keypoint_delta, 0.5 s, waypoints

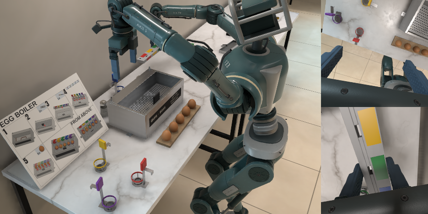R -26 815 1686, 0 100 0, -88 0 47, 42. L -121 549 986, 0 100 0, 38 0 92, 110. Base. Camera 1005, 0 59 81, 100 1 0

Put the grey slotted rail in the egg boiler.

R434496325490499502509499495 L500500500 B500500500
